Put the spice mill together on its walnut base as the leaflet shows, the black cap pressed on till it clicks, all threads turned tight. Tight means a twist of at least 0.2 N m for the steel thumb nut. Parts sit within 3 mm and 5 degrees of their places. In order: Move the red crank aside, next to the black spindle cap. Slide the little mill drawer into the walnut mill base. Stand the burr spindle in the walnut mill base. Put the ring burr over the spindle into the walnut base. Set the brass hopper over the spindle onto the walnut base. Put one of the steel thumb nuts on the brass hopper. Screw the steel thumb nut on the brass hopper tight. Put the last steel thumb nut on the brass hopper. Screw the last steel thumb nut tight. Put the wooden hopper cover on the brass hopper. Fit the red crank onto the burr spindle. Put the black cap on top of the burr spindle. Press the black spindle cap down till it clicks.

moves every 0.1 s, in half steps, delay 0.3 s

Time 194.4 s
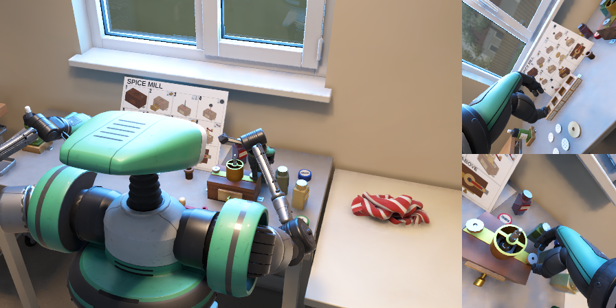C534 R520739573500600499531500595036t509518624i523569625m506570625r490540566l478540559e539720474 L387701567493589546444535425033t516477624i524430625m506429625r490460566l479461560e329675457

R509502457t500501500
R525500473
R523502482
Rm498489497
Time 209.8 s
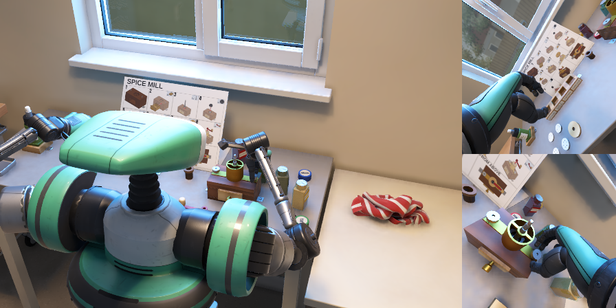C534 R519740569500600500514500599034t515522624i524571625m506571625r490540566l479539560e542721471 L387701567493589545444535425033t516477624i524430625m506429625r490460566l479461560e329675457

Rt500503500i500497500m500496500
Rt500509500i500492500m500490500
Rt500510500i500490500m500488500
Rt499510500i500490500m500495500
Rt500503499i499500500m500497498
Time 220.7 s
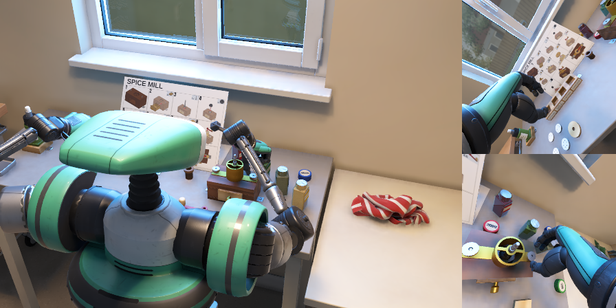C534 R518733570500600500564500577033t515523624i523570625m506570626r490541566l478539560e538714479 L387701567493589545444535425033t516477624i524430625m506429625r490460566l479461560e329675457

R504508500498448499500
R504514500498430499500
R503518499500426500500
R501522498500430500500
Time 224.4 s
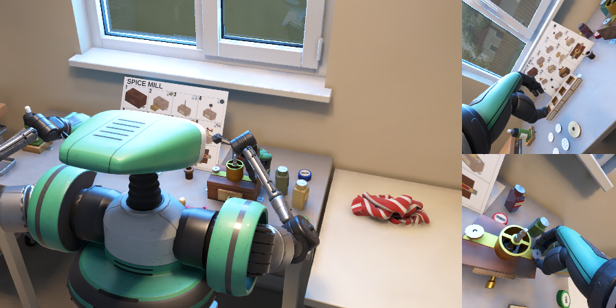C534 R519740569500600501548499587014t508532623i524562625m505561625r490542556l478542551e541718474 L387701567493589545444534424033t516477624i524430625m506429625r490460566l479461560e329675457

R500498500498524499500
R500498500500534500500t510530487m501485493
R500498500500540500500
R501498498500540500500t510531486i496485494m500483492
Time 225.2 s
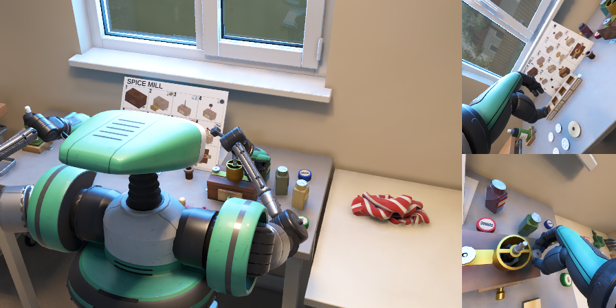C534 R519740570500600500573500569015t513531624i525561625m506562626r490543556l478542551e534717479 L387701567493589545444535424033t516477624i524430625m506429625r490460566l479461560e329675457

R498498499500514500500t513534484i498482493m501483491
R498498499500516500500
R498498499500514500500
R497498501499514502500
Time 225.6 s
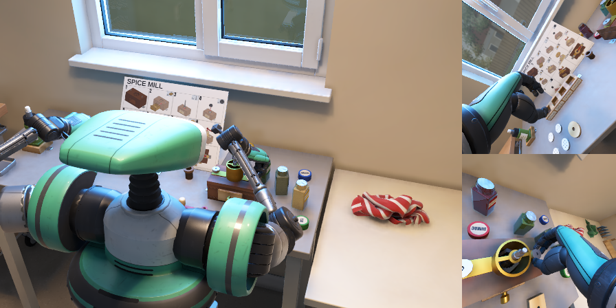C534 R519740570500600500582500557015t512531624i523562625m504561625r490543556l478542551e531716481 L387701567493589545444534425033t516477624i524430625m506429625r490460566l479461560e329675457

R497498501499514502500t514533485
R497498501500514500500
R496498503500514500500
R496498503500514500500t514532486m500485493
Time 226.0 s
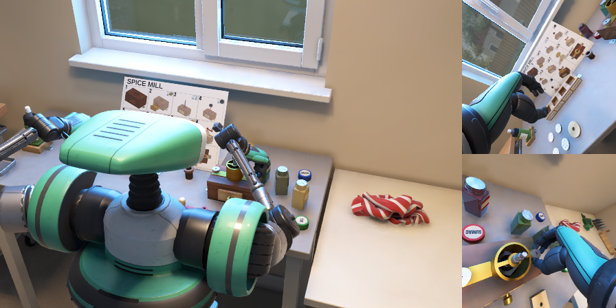C534 R519740569500600500587499549015t513532624i524562625m506561625r490543556l478542551e529715482 L387701567493589545444535425033t516477624i524430625m506429625r490460566l479461560e329675457

R496496503500510500500
hold
Rt516531486
hold
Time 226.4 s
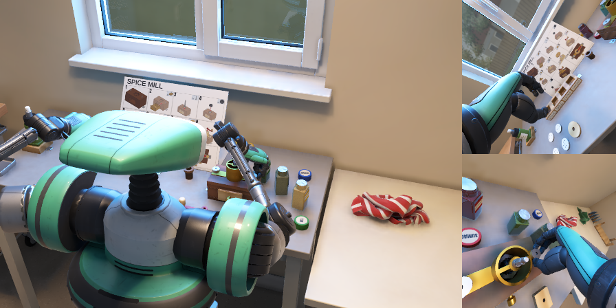C534 R519740569500600500592500540015t512532624i525562625m506561625r490543556l478542551e527715483 L387701567493589546444535425033t516477624i524430625m506429625r490460566l479461560e329675457

Rt516530487
R499500502500500500500
Rt516530487
Rt517530487
hold
Rt511519494i497489496m499491496
Rt502503499i499498499m500498499
Rt500499500i500501500m500501500
R497500501t500499500i500501500m500502500
Rt501499500i500502500m500502500
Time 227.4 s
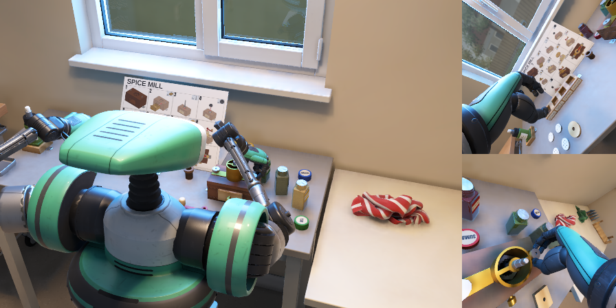C534 R519740569501600500592500538015t513531624i525563625m507560625r490543556l478542551e526714484 L387701566493589546444535425033t516477624i524430625m506429625r490460566l479461560e329675457

Rt501498500i500502500m500502500
Rt502493500i500507500m500508500r500498502l500499502
Rt503493500i499508500m500509499r500497504l500499503
Rt502495500i499505500m499507499r500498507l501498506
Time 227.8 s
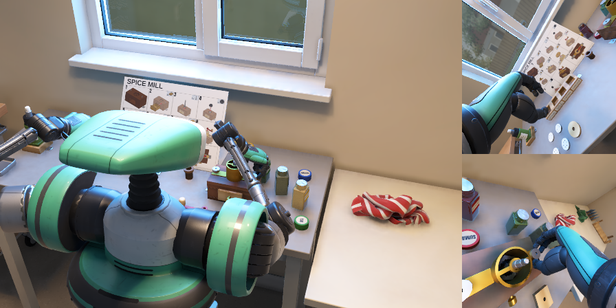C534 R519740569501600500593500538020t511529624i525565625m507563625r490543556l478542551e526714484 L387701567493589545444535424033t516477624i524430625m506429625r490460566l479461560e329675457

Rt502499500i499500500m499502500l501499504
Rr500500503l500500503
Rr500500502l500500502
Rm500499500r500500502
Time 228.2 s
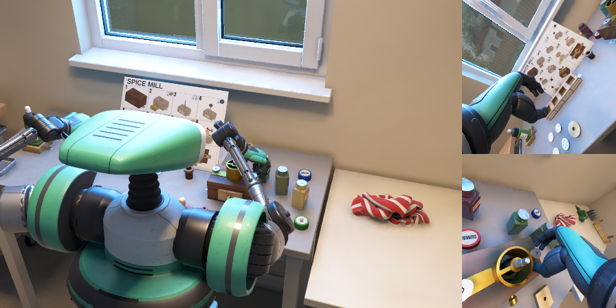C534 R519740569500600500593500538034t514523624i525572625m507571625r490541559l478541553e526714484 L387701567493589545444535424033t516477624i524430625m506429625r490460566l479461560e329675457

Rr500500502
Rr500500502l501500501
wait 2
R499484502l500499501
R496470503
R496460503502500501500
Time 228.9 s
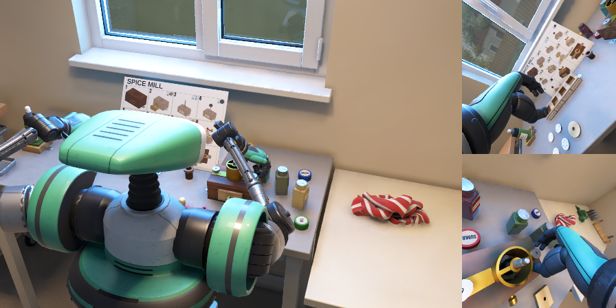C534 R519740569500600500593500538033t515523624i524571625m506571625r490540566l479540559e526714484 L387701567493589545444535424033t516477624i524430625m506429625r490460566l479461560e329675457

R498462499
R501474498
hold
hold
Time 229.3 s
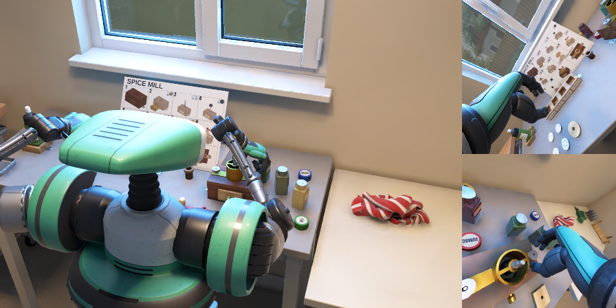C534 R519735570500600500593500538033t515523624i524571625m506571625r490540566l479539560e526712485 L387701567493589545444535424033t516477624i524430625m506429625r490460566l479461560e329675457

R510480489505494496500 L491518509494496499500t499503500i500496500m500496500
R524458474513488489500 L484540519489492499500t499509500i500491500m500491500
R545444451523480481500 L475570527482488495500t500514500i500486500m500486500
R562444431531472475500 L472590533478486495500t500516500i500485500m500485500
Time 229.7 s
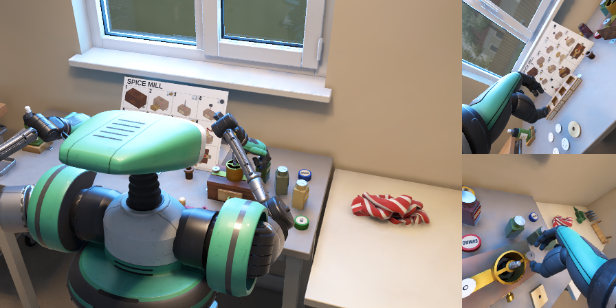C534 R519732570500600500593500538033t515523624i524571625m506571625r490540566l479539560e526711486 L387701567493589545444535424033t516477624i524430625m506429625r490460566l479461560e329675457

R577446416533464474500e622530394 L467604537476484494500
R584448411532460474500e627516372 L467608537473484495500
R588452408528460476500e621500353 L466610539472484493500i500498500
R588454408522460480500e611480337 L467610537472486493500
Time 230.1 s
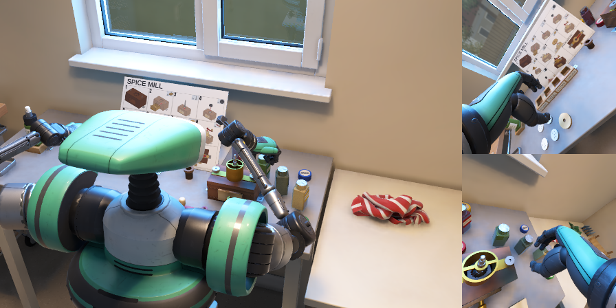C534 R529721560513597519584479551033t515523624i524571625m506571625r490540566l479539560e539716477 L381716572493594532452525416064t515493624i524413625m506413625r490460566l479461560e329674463

R587458410514460482500 L469602534475486492500
R584460415508464484500 L474588529479488494500
R562470435505472487500 L481560519487492495500
R539480459500482491500 L490534511492496498500
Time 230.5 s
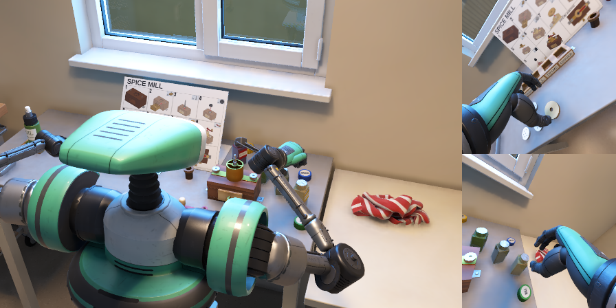C534 R546711542518590541562457566033t515523624i524571625m506571625r490540566l479539560e563717448 L375739579496599513462510408071t515496624i524410625m506411625r490460566l479461560e331675475

R526490475498490495500e522432439 L495516506
R527492478498492495500e516428443 L497512505498498499500
R524492479498492495500e512420446 L496512503498498499500
R523490478497490496500e502448452 L496510503496498498500
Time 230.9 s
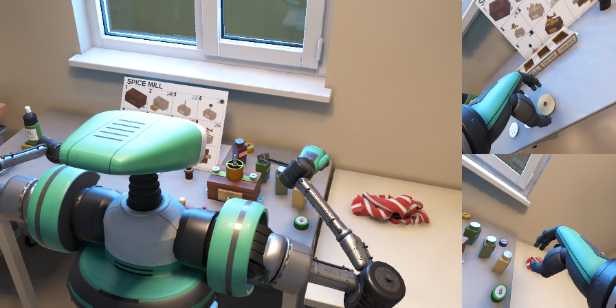C534 R557706531518587546546451575033t515523624i524571625m506571625r490540566l479539560e576702420 L372750582499600503467503406071t515496624i524410625m506411625r490460566l479461560e334677483

R521490477497490496500e492492462 L496512503
R524492476496490495500 L496512503497498501500
R543486459492486489500 L498510504497498501500
R568480434485476481500 L499508502
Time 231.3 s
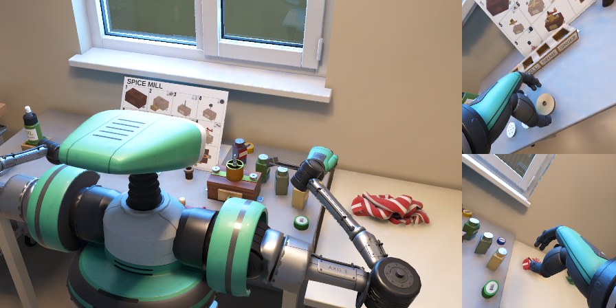C534 R561704527517587546539451578033t515523624i524571625m506571625r490540566l479539560e578689409 L371753583500600502468501405071t515496624i524410625m506411625r490460566l479461560e334677485

R583480417480470474500e449580447 L500504500
R581482416475468469500
R567494431477474470500
R549506449480482474500
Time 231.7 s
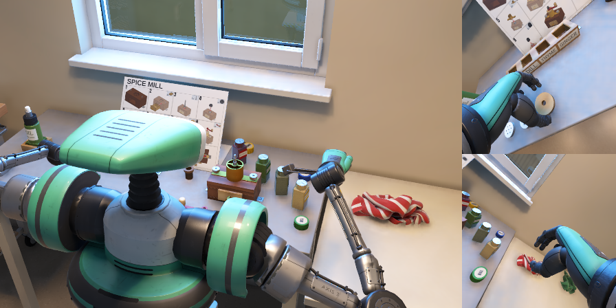C534 R571701517519588542524454585033t515523624i524571625m506571625r490540566l479539560e572702400 L371755584499600500469500405071t515496624i524410625m506411625r490460566l479461560e335678486

R529512470487490482500
R514510487
R504506497496498498500
hold
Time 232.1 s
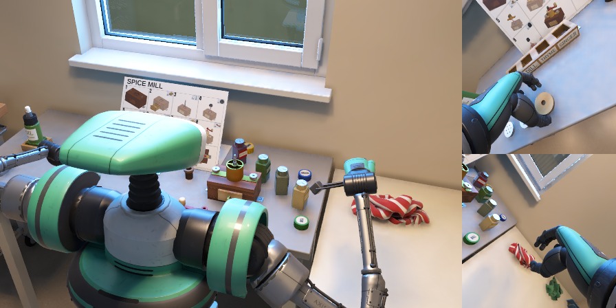C534 R584700504530589534501464593033t515523624i524571625m506571625r490540566l479539560e566709394 L371755583499600500469500405071t515496624i524410625m506411625r490460566l479461560e335678486

R500500500500500500500 L500500500
hold
hold
hold
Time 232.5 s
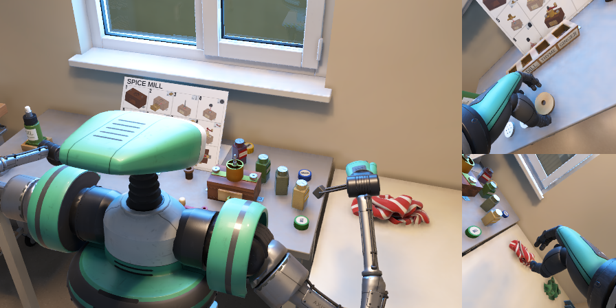C534 R585701503531589533499466594033t515523624i524571625m506571625r490540566l479539560e565709393 L371755583499600500469500405071t515496624i524410625m506411625r490460566l479461560e335678486

hold
L498502499
L496504500
L493506501499500497500
L492506503
L495506502
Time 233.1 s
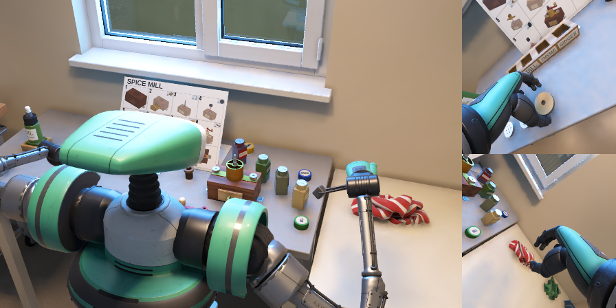C534 R585701503531589533499465594033t515523624i524571625m506571625r490540566l479539560e565710393 L370755583499600500469500405071t515496624i524410625m506411625r490460566l479461560e335678486

L499508502
L500510500
L500512500
L500512500
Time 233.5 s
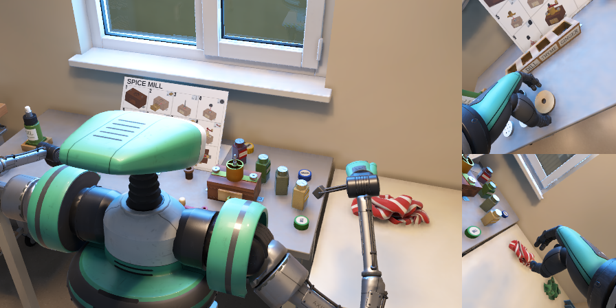C534 R585701503531589533499465594033t515523624i524571625m506571625r490540566l479539560e565710393 L369756584501600500469500405071t515496624i524410625m506411625r490460566l479461560e335678487

L500510500
L500506500
L500504500
L500504500
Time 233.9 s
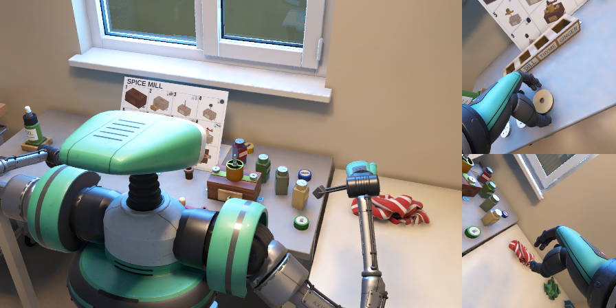C534 R585701503531589533499465594033t515523624i524571625m506571625r490540566l479539560e565710393 L369759584501600500469500405071t515496624i524410625m506411625r490460566l479461560e335679487

L501506498
L501506498
L501508498m500499501
L500510500
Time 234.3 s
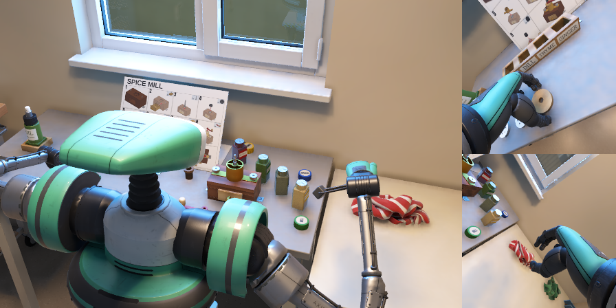C534 R585701503531589533499465594033t515523624i524571625m506571625r490540566l479539560e565710393 L369760584501600500469500405071t515496624i524410625m506411625r490460566l479461560e336679488

L500500500
hold
Lm501498501
hold
hold
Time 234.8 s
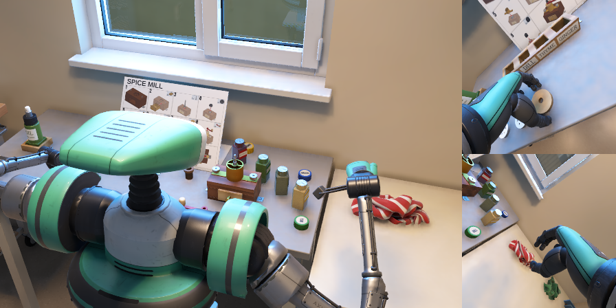C534 R585701503531589533499465594033t515523624i524571625m506571625r490540566l479539560e565710393 L369760584500600501469501405071t515497624i524410625m506411625r490460566l479461560e336679488

hold
Lt500495500i500504500m500503500
L500502500t500494500i500505500m500505500
Lt500494500i500505500
Lt500495500i500505500m500505500
Lt500495500i500505500m500505500
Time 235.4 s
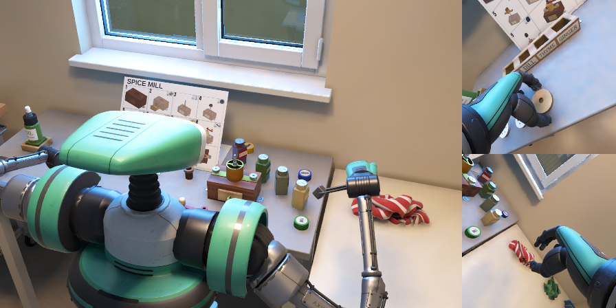C534 R585701503531589533499465594033t515523624i524571625m506571625r490540566l479539560e565710393 L369760584500600500469501405071t515497624i524410625m506411625r490460566l479461560e335679488

Lt500496500i500505500m500505500
Lt500496500i500505500m500505500
Lt500501500i500499500m500505500
Li500499500m500505500
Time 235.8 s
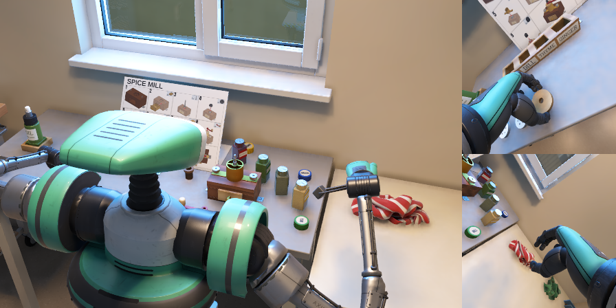C534 R585701503531589533499465594033t515523624i524571625m506571625r490540566l479539560e565710393 L369760584501600500469501405058t515489624i524417625m506415625r490460566l479461560e336679488

Lm500505500
Lt500494500i500503500m500501500
Lt501488499i499506499m500503499r500500497l500500498
Lt501483498i499508499m500505499l501500497
Lm500506499r500500497
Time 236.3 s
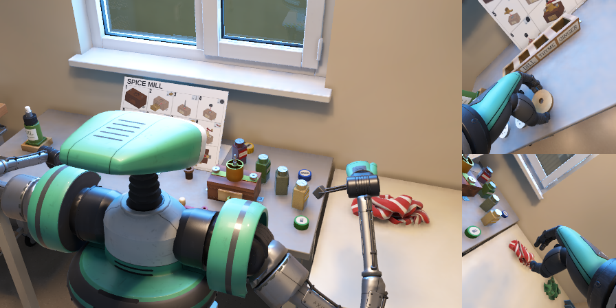C534 R585701503531589533499465594033t515523624i524571625m506571625r490540566l479539560e565710393 L369760584501600500469500405055t515490624i524419625m506420625r490460566l479461560e336679488

Li500508500m500508499r500500497l501499497
Lr500500497
Lr500500497l500500498
Li499508499r500500497l500500498
